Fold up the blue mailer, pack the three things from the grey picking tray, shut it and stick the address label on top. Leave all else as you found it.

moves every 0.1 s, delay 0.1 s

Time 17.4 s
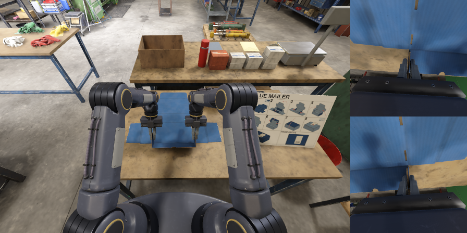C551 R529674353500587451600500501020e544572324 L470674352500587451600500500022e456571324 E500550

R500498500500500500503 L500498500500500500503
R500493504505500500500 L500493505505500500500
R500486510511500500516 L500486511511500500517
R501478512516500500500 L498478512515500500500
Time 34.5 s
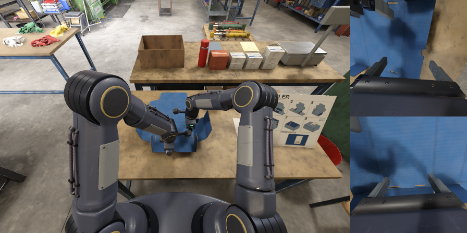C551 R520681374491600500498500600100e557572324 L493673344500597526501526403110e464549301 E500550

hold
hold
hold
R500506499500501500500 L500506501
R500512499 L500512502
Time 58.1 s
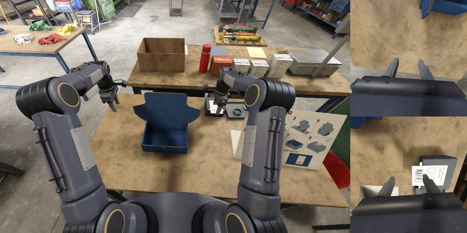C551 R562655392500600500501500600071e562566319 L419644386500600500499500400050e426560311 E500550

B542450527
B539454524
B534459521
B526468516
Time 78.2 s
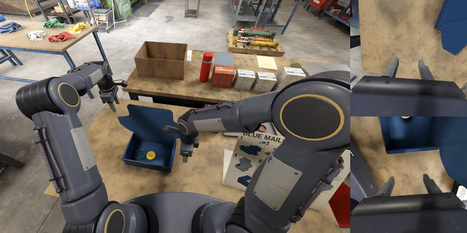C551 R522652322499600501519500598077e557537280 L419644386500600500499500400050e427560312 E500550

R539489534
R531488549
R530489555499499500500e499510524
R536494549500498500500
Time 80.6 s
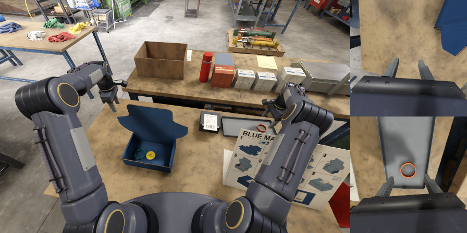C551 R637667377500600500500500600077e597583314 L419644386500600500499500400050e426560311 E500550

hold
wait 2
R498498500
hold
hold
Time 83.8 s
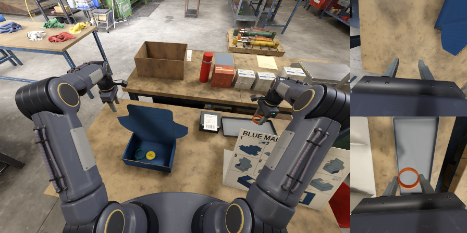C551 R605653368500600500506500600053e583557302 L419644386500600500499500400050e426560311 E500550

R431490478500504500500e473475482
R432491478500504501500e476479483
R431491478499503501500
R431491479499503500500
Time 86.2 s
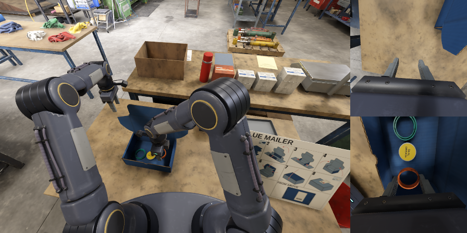C551 R483676329500600499519501598053e518556301 L420644386500600500499500400050e427560312 E500550

R502521500
hold
R501500500500500500500
R501499499
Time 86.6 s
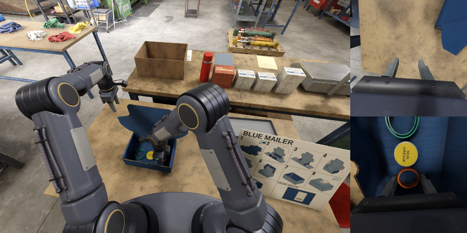C551 R483684329500600500519500598069e516559303 L420644386500600500499500400050e427560311 E500550

hold
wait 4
R502500499
hold
hold
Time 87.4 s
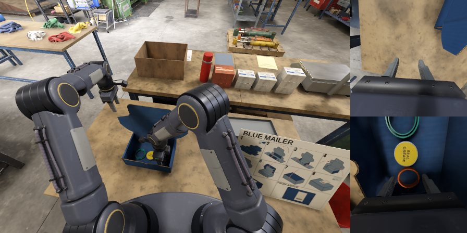C551 R483684329500600500519500598069e516559304 L420644386500600500499500400050e427560312 E500550

hold
R501476500
R502453500
R504443499500499500500
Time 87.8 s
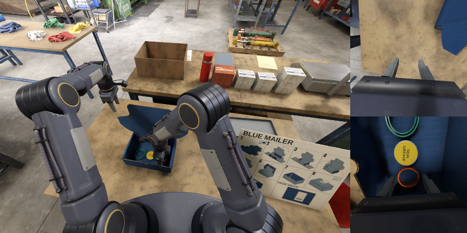C551 R484678329500600500519500598069e521554300 L420644386500600500499500400050e427560311 E500550

R510448497500499500496
R519455497500498500500e530477479
R529463497500496500491
R539473496500495500500
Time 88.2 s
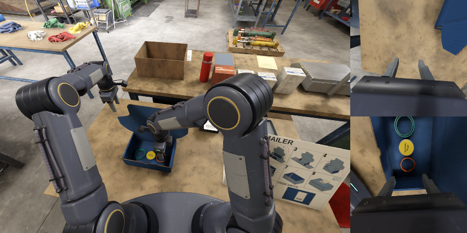C551 R489658329500600500516500599069e533543291 L420644386500600500499500400050e427560312 E500550

R547479495500494500491
R551482495499494499500
R551482495499494499495
R551482495500493500500
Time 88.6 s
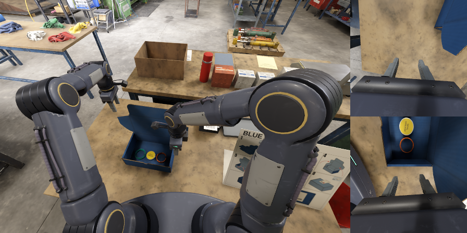C551 R508649327500600500508500600050e551538284 L420644386500600500499500400050e427560312 E500550

R547483494500494500500
R531489496500496500500
R512496498
hold
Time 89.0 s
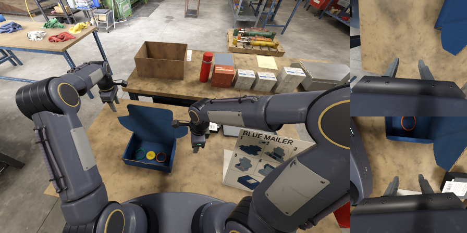C551 R523644326499600500501500600050e561536277 L419644386500600500499500400050e427560312 E500550

R499500500500500499500
hold
B496505498
B489514493
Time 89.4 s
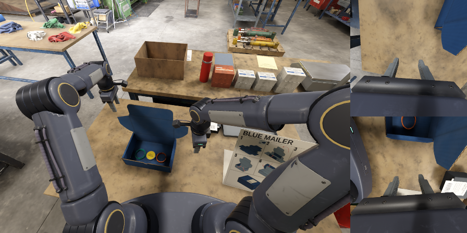C551 R523644326500600500500500600050e560536277 L419644386500600500499500400050e426560311 E500550

B481525488
B474534484
B468543480
B464548477
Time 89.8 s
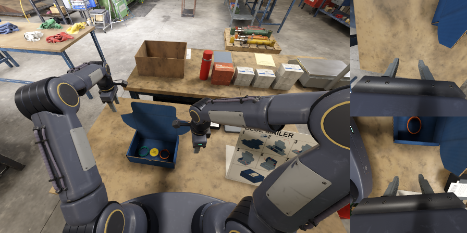C551 R523644325500600500500500600050e558536274 L419644385500600500499500400050e424560310 E500550

B461552475
B459555474
B460554475
B462551476
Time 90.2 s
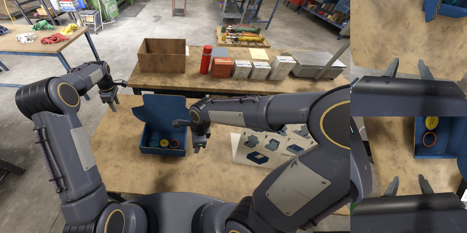C551 R523644326500600500500500600050e558536275 L419644386500600500499500400050e424560310 E500550

B467544478
B472538481
B479528486
B485519491
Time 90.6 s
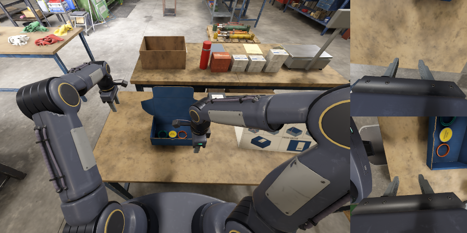C550 R523644326500600500500500600050e560536277 L420644386500600500499500400050e426560312 E500550

hold
hold
hold
hold
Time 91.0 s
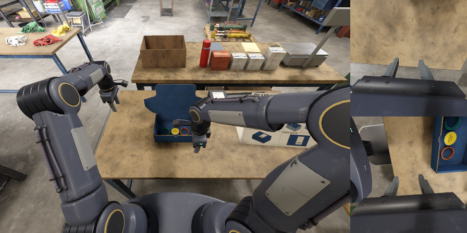C551 R523644326500600500501500600050e561536277 L420644386500600500499500400050e427560312 E500550

R499499497
hold
hold
hold
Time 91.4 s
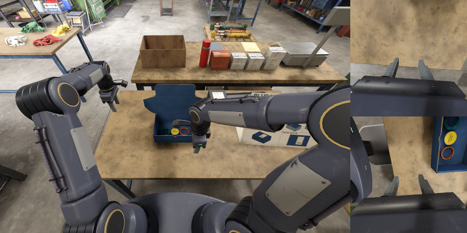C551 R523644326500600500500500600050e561536277 L419644386500600500499500400050e427560312 E500550

R512495519500500501500
R523490539
R529488548499500502500
R530487549
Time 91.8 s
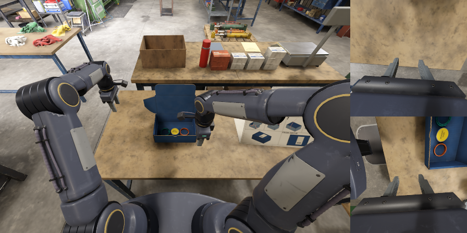C551 R531641339498600499500501600050e562538282 L419644386500600500499500400050e427560312 E500550

R529487548499500501500
R528488548499500501500 L503498499
R528488549500500502500 L516494503500500499500
R527489548500500502500 L532490506499500499500
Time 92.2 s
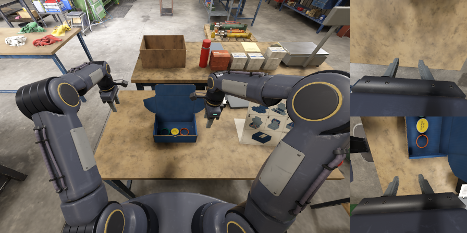C551 R544635361496600498500502600050e564543292 L424643387501600500499500400050e428560312 E500550

R522491546 L541488508499500498500
R516494545 L542487509
R509497543 L540487509499499498500
R504500541 L540488508
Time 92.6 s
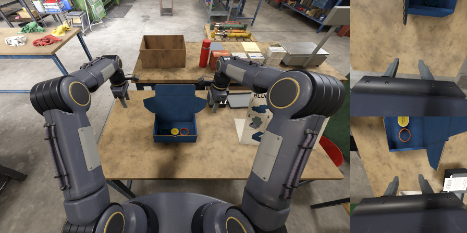C551 R550633380495600497500503600050e563552305 L440638391503600498500498400050e434561314 E500550

R500502541500500501500 L540488508499500498500
R499502538 L538488508499500498500
R499501524 L524492505
hold
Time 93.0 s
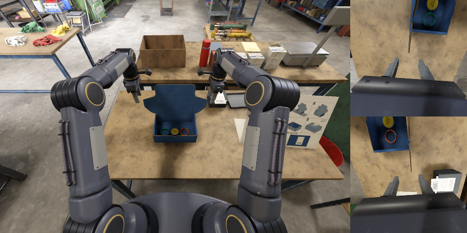C551 R550634393494600496500504600050e559563317 L453634393505600497500497400050e441563317 E500550

hold
hold
hold
L500500499
hold
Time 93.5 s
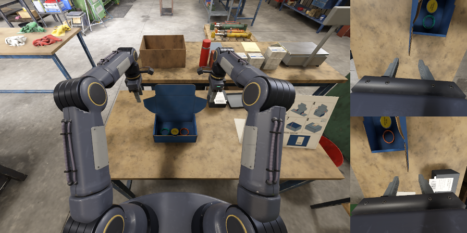C551 R550634393494600497500503600050e559563317 L453634393505600497500497400050e441563318 E500550

R499500498
hold
hold
hold
R492506498501500500490 L508506499500500500490
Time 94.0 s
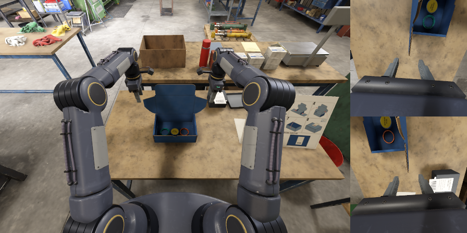C551 R550634393494600497500503600050e559563317 L453634393505600497500497400050e441563318 E500550

R485513498501500500480 L515514498500500500480
R480517498 L520518498
R482517498500501500460 L518517498500501500460
R489510497500501500465 L511509499501501500460
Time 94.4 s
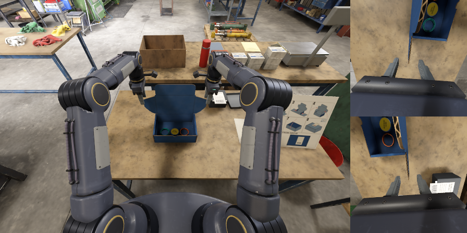C551 R543640393494600498500502600028e556564318 L459640393505600497500497400041e444565319 E500550

R495503498500500500500 L505503498501500500466
hold
hold
hold
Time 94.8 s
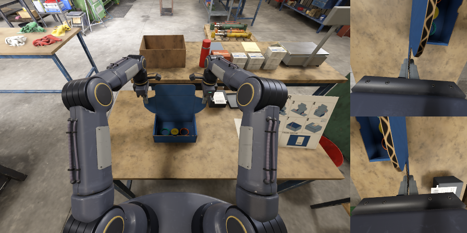C551 R541642392495600497501503600002e556564318 L461642393505600498499498400002e444564319 E500550

R500499498500501500500 L500499499500499499500
R500499495500507500500 L500499496500493500500
R500499492501514500500e495492494 L501499492501486500500
R499499488502521500500 L502499488502479500500
R497499485502526499500 L502500485502474500500
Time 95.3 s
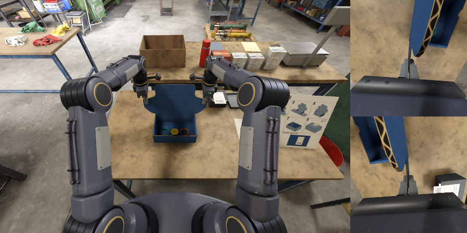C551 R541642390495600500519501598002e555560315 L461642391505600500517499402002e445561316 E500550

R495500483503532500500 L504500483503469499500
R493500481504535500500 L507501481504465499500
R490501480505537501500 L509502480505463498500
R488502481506538502500 L511503480506462498500e516481478
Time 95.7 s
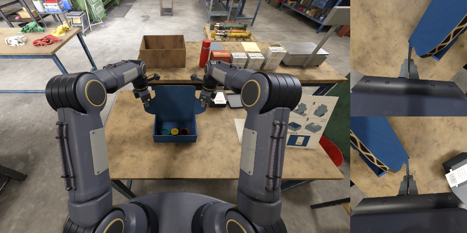C551 R539642384495600507557497582002e552552307 L463642385504600507555503417002e447552308 E500550

R487503482506539503500 L514503482507461497500
R485504483507539504500 L515504483507461496500
R484504485507537505500 L516505486508462494500
R484504487507535505500 L515505488508465494500
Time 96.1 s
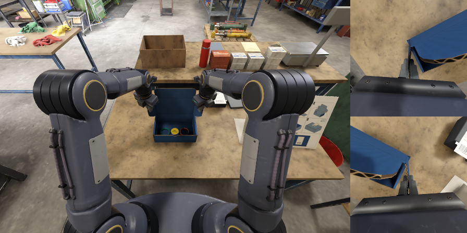C551 R533644377498598521594495534002e545545298 L469644377502598520594506465002e454546299 E500550

R486504490507531506500 L514505490507469494500
R488504492507524505500 L512505492507476494500
R492508491512515504500 L508509490512485496500
R496512487517507502500 L504513487518493498500
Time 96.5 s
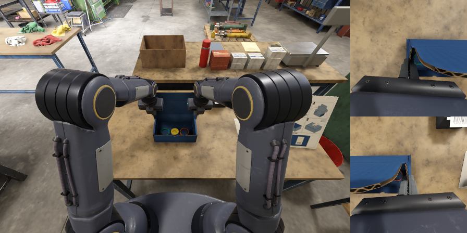C551 R529646374500595531600500499002e537543292 L473646374500595531600500499002e462543293 E500550

R499516484521502501500 L501517484521498499500
R499516486521500500500 L501518485521500500500
R499516489519499500500 L500517488519500500500
R500514491517499500500 L500515491517500500500
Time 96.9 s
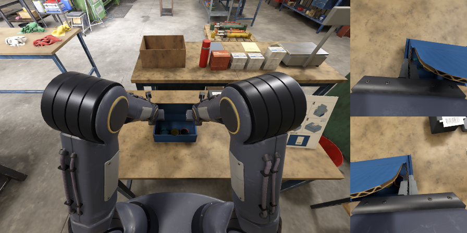C550 R528652369501582558600502496002e527543287 L474652369500582557600498503002e474543287 E500550

R500508494510500499500 L500509494510501501500
hold
R499500499500500500500 L500501499500500500500
hold
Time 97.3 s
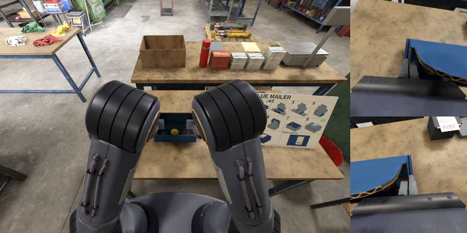C551 R528655367501574567600502496002e521545287 L474655367500574567600498502002e481545287 E500550

hold
R500499499 L500500499500500500518
hold
hold
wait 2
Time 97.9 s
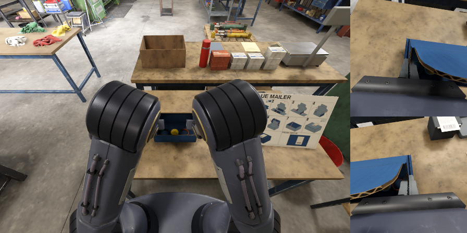C551 R528655367501574567600502497002e521545287 L474655367500574567600498502006e481545286 E500550

hold
L500497498
L499485488
L494472479501500500515
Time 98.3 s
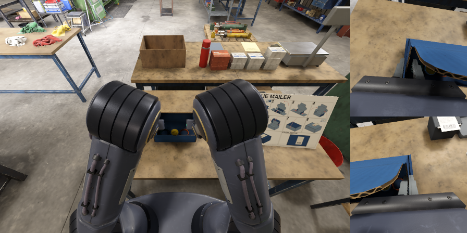C551 R528655367501574567600502497002e521545286 L474654367500574567600498502020e480544284 E500550

L482468480501501500500
L472471489499502501524
L473472495493509505500
L482472498487517510536
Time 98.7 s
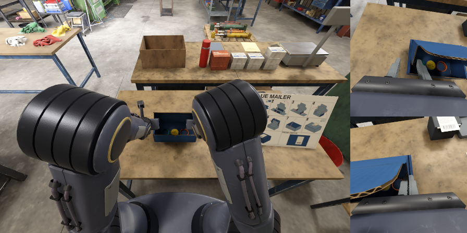C550 R528655367501574567600502497002e521545287 L465641360502576565600500497058e464535273 E500550

L493468498482525515500
L502466498479530518534e455499498
L510466498478533518500e479502508
L517471498478535516511e499504518
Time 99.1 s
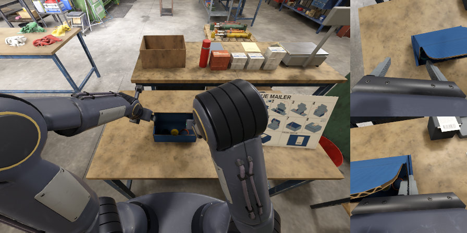C550 R528655367501574567600502497002e521545287 L464629360504590544591515462105e444534271 E500550

L527478500480537513500
L537485503482540510500
L544491504484540508500
L545496505484539506500
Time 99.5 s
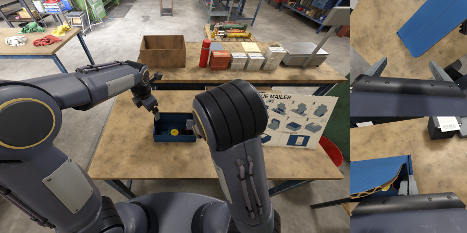C551 R528655367501574567600502497002e521545287 L475621361503599516555512417110e450538283 E500550

L540507504484534503500
L532520504484527501500
L527534504484521500500
L521541503485515499500
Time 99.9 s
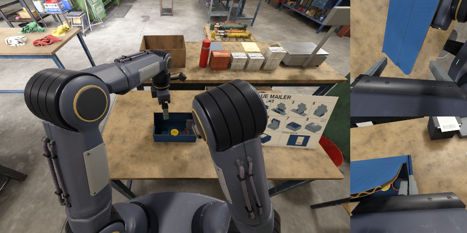C551 R528655367501574567600502497002e521545286 L491626363500600492512492401110e461548301 E500550

L513537497487509499500
R499500499500500501518 L507526492490505499500
L503513492495502499500
hold
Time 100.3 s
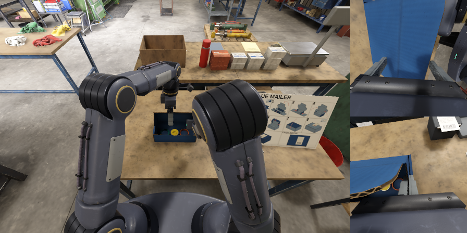C551 R528655367501574567600502496007e521545286 L496640361499597474499474403110e465556310 E500550

R500499499
hold
hold
R500497497
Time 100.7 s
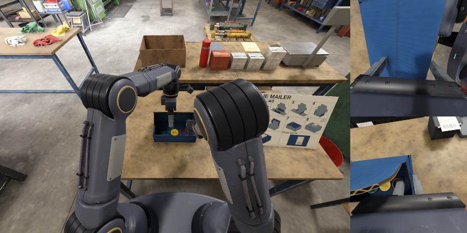C551 R528655367500574567600503497020e521545286 L496640361500597475499475403110e464555310 E500550

R502486488501500499500
R507475479501500499515
R521479478499499498500
R534492486496497496527
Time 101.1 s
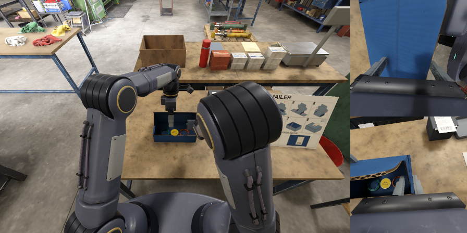C551 R530649361501574567600502497020e526540277 L496640361500597475499475403110e465555310 E500550

R537503495490490492500
R528506501485481489538
R520506505481473486500
R514505507479468485523e557507522
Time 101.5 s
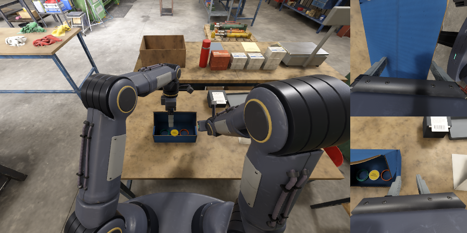C551 R544651360498586551597488523058e549538283 L496640361500597475499475403110e464556310 E500550

R509504509479466486500e541513525
R506505509480463488508e529517529
R497509511486462496500
R487513514491460505507
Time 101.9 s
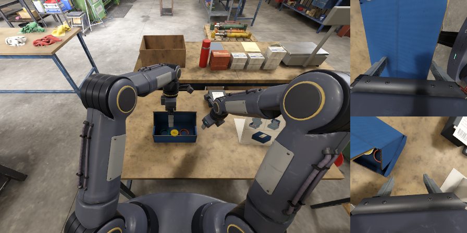C551 R547652364496596527575485565077e563544293 L496640361500597475499475403110e464555310 E500550

R479516515496459513500
R475517515499459517506
R474517515501461518500
R476519513501465517500
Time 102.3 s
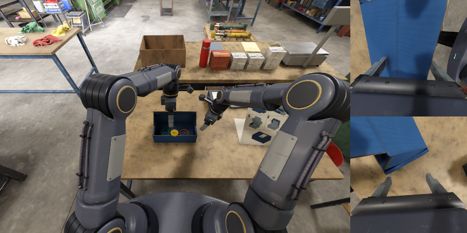C551 R538659370467594511527499596090e578558307 L496640361500597475499475403110e464555309 E500550

R483523507501478511500
R489527502500490506500
R494518499
R498511498500500500500
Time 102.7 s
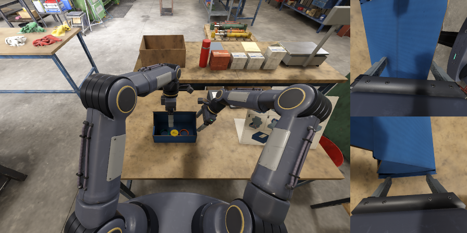C550 R532667374452588501501500600089e583569315 L496640361500597475499475403110e464555310 E500550

hold
R499511498
L501501499499500500500
R499512498 L507502496497500500500
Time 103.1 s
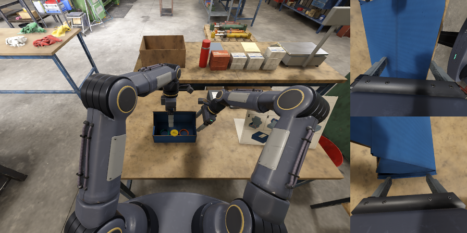C550 R532667374451587501501500600089e584570315 L496640362500597475500475403110e464556310 E500550

R499514498 L515503493494500500500
R499516498 L520503491492500500500e516512508
R499518498 L522504491492499500500
L520505492493500499500
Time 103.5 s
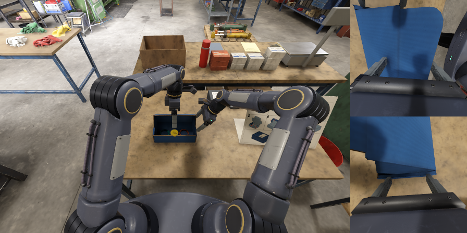C550 R532667375451587501501500600089e584570316 L502641359499595467500467405110e470560313 E500550

L520506492494500499500
L519507493494500499500
L518508494494500499500
L511507501
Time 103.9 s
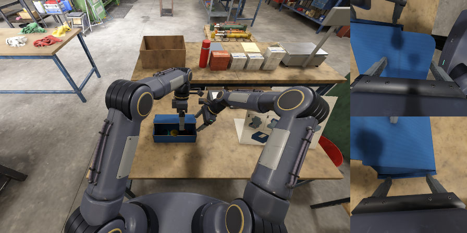C550 R532667375450587501500500600089e584571316 L510644357500592460501460408110e474565316 E500550

L505507507499500500500
L500507508505500500500
L499509506509500500500
L499511507512500499500
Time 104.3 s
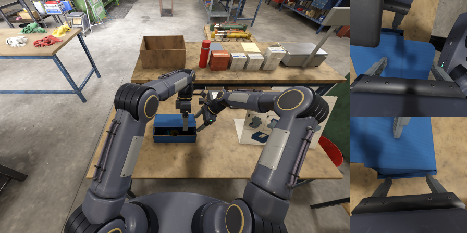C550 R532667375450587501500499600089e584571316 L512646358500592461500461408110e475566317 E500550

L498512508513500500500
L498510509512500500500
L498508511512499500500
L498507513513499500500
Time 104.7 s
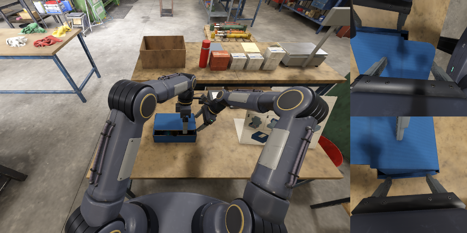C550 R533667376450587501501499600089e584571317 L512650359500597477499477403110e475561313 E500550

L499506512514499500500
L499505512517499500500
L499505513519499500495
L499507513519499500500
